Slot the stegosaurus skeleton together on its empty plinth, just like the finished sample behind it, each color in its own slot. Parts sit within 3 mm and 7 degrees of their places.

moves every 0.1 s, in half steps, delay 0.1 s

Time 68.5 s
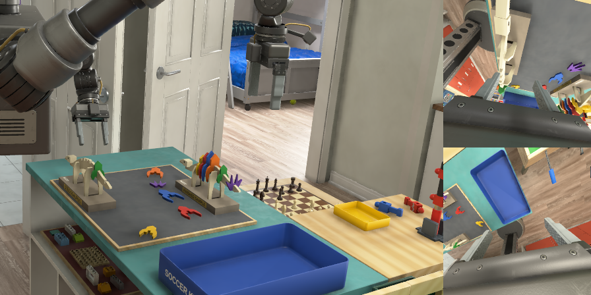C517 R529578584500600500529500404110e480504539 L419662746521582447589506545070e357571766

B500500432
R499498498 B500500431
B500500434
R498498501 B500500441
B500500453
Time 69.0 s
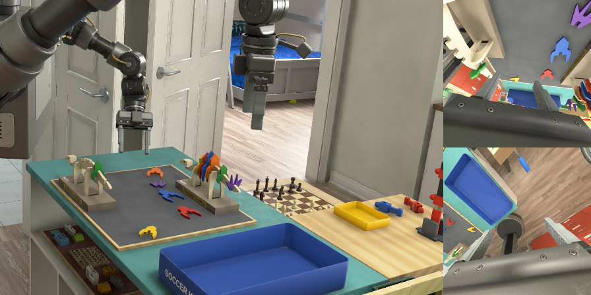C517 R519578546500600500504500400110e461504515 L453661730507582443597506521070e397571766

B500500466
R499500503 B500500483
R500498504 L497500503
R501498506
hold
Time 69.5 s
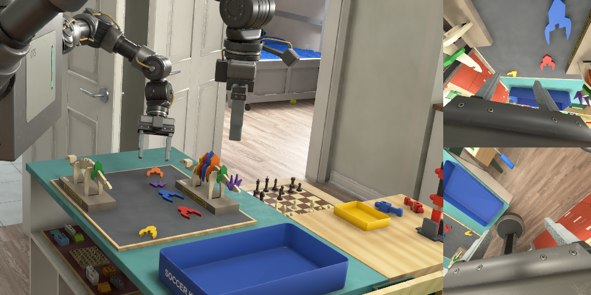C517 R514578534500600500496500400110e455504510 L463661723502582443599506513070e407571764

hold
hold
hold
hold
hold
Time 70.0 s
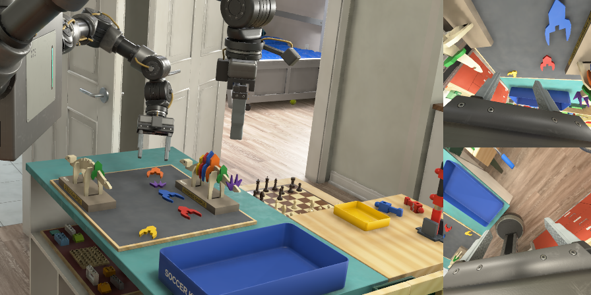C517 R514578534500600500496500400110e455504510 L463661723502582443599506513070e407571764

L500502500
R500510500e500510500 L500510500e500510500
R499526498e500526500 L499524498e500524500
R499542498e500540500 L499540498e500540500
R500552500e501548497 L502550499e502548499
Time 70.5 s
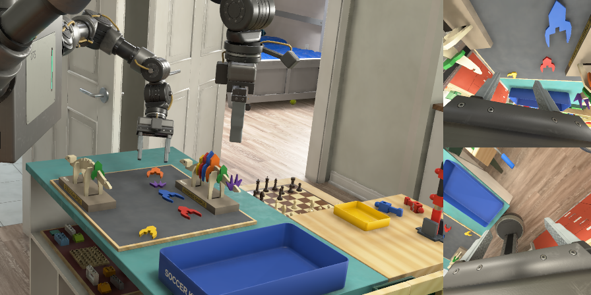C517 R514582534500600500496500400110e455509510 L463665723502582443599506513070e407576764

R500554500e503550497 L501554502e502550499
R500550500e503550497 L501550502e502550499
R500544500e502546499 L499546498e500546500
R500542500e500544500 L499544498e500544500
R500542500e498542501 L500540500e500542500
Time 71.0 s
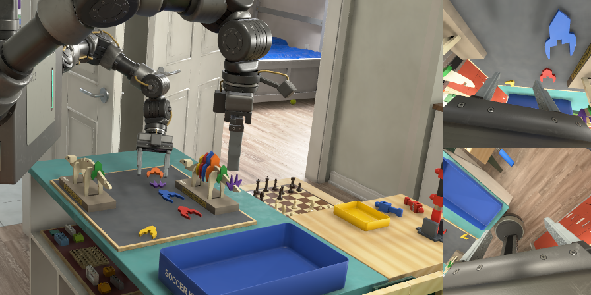C517 R514595534500600500496500400110e456521509 L463678723502582443599506513070e407588764

R500542500e498542501 L500540500e498542501
R500534500e497538503 L500534500e498540501
R500520500e496526506 L500520500e496526502
hold
hold
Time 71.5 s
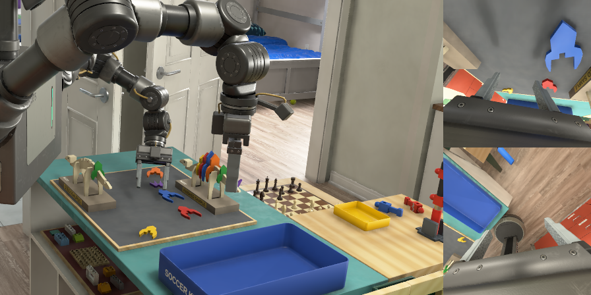C517 R514603534500600500496500400110e455529510 L463686723502582443599506513070e407596764

hold
R499502498
hold
L499502503
L498502516502498499500
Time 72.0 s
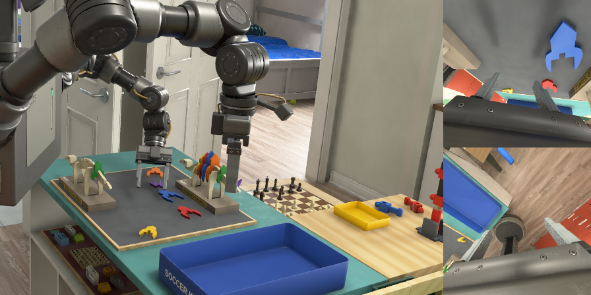C517 R514603534500600500496500400110e455529510 L463686723502582443599506513070e407596764

L501502537504496498500
L504504568505496498500
L506506596508496499500
L507504613510496498500
L509502619509496496500
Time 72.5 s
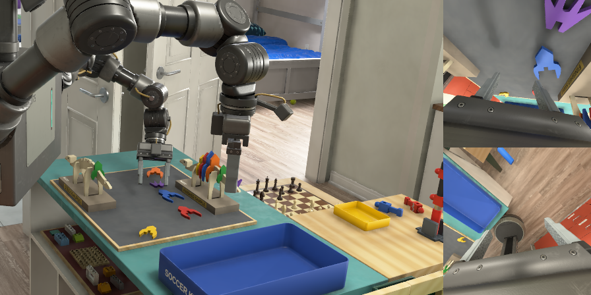C517 R514603534500600500496500400110e455529510 L464687739505585447599504516070e407596764

L510504605507498497500
L508508586505498498500
L506512557505498498500
L504514533
L502510514502500499500
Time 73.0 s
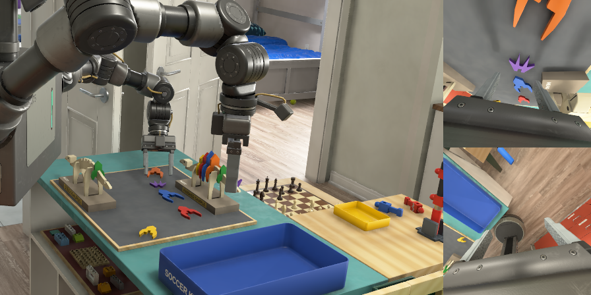C517 R514603534500600500496500400110e455529510 L466689761509587451598501519070e413602762

L501506506
hold
L500502500
hold
hold
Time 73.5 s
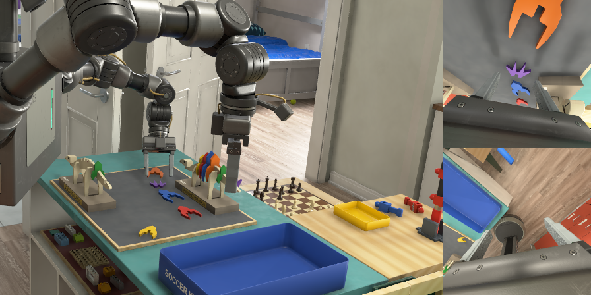C517 R514603534500600500496500400110e455529510 L466690762509587452598500519070e414603762

L500502500
L498516501
L498530501
L498534501497500499500
L500526500
L500514500500500500500
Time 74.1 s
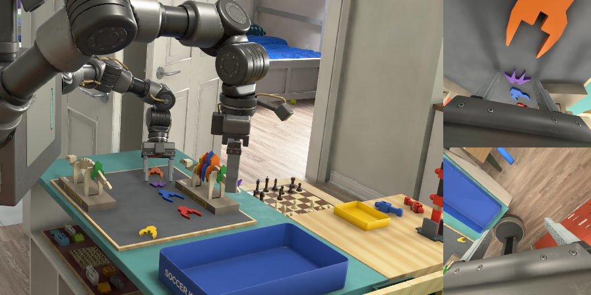C517 R514603534500600500496500400110e455529510 L466696763509586450598500519070e416607761

hold
hold
L499500498500500500474
L500500500
hold
hold
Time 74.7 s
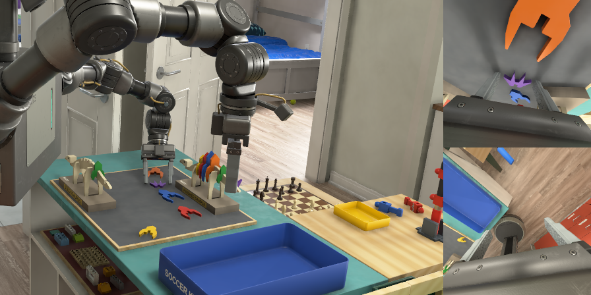C517 R514603534500600500496500400110e455529510 L466697763509587451598500519062e417607761

hold
hold
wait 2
L499494498
L499484492501500502500
L495470469509500509500
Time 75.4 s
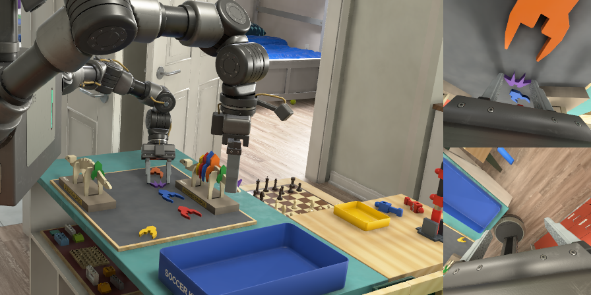C517 R514603534500600500496500400110e455529510 L465696762509587451598500519055e416606761

L493460440515500519500
L488460409523498527500
L485466397527496530500
L485476417526496523500
L491486445519496513500
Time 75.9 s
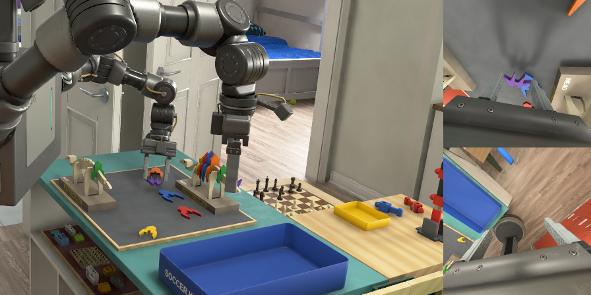C517 R514603534500600500496500400110e455529510 L463687744493594467596515522055e412600763

L491492460513496509500
L491492465513496509500
L491492465515496509500e520504495
L491492465515496509500e524494496
L492490462514494507500e529486496
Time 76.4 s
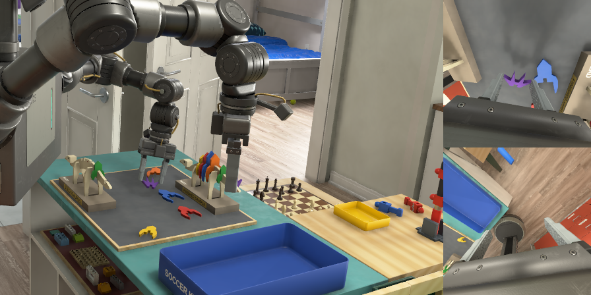C517 R514603534500600500496500400110e455529510 L460685734485597481594520528055e416601762

L492488462514494507500e537480494
L494486461515496509500e544472491
L493486459515496509500e547474488
L493486459517494508500e553472485
L491486456517494508500e559470480
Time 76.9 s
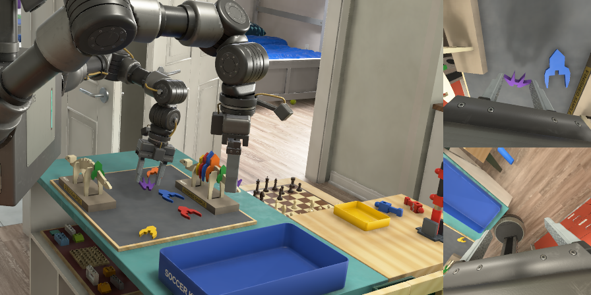C517 R514603534500600500496500400110e455529510 L458682724480598493591521536055e427595759

Re499500498 L488476433524494514500e603454456
L480464406533492520500e651438417
L469452398546494525500e685428371
L457448405554494528500e684438329
L441450428564498526500e668454304
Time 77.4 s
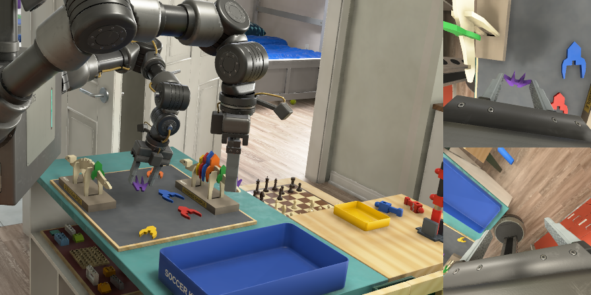C517 R514603534500600500496500400110e455529510 L453674704466592520586522547055e464580734

L429452455568500524500e635468284
L421460481568502520500e602486283
L422470498566504514500e573504287
L436486505551504512500e544532340
L459500505535502509500
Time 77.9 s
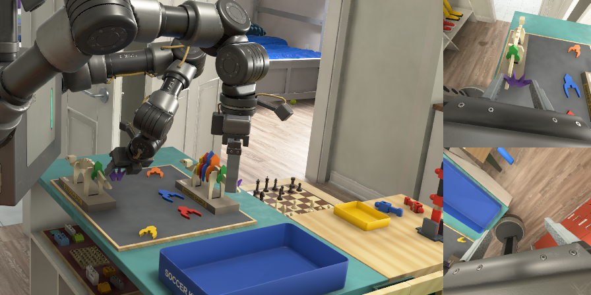C517 R514603534500600500496500400110e455529510 L436663697455559566584504554055e488578683

L477510504518500505500
L488510503
L496506500
hold
hold
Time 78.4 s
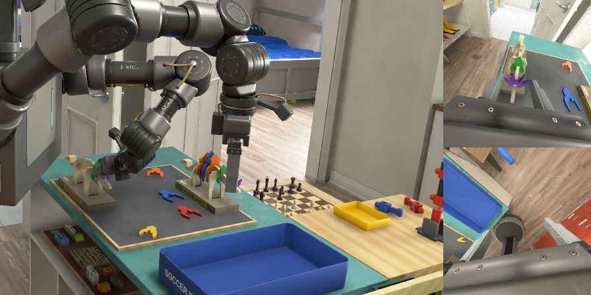C517 R514603534500600500496500400110e455529510 L432665698453550573584500554055e489583678

hold
hold
L499506503
L499510503499502498500
L499512503
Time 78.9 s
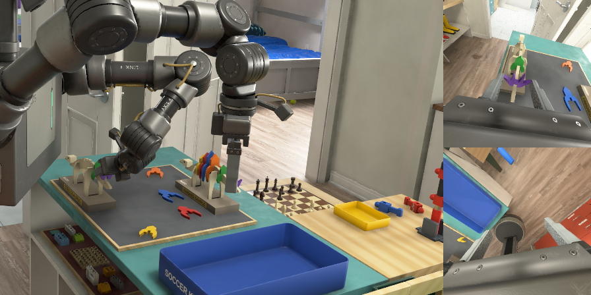C517 R514603534500600500496500400110e455529510 L432665698453550573584500554055e489585678

L500514500
L500516500
L500514500
L500512500
L500508500
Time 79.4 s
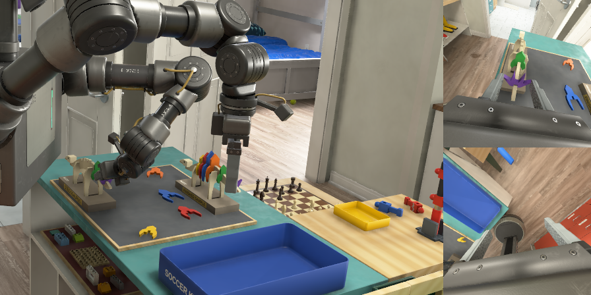C517 R514603534500600500496500400110e455529510 L432669698454551573585500553055e490588678

hold
L500502500
hold
hold
hold
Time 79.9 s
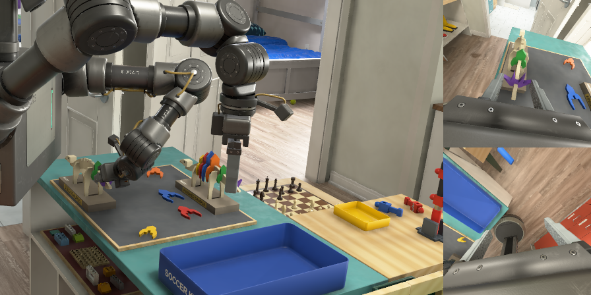C517 R514603534500600500496500400110e455529510 L432670698454551573585500553055e490589678

L498502501
L498506501501498497515
hold
hold
hold
hold
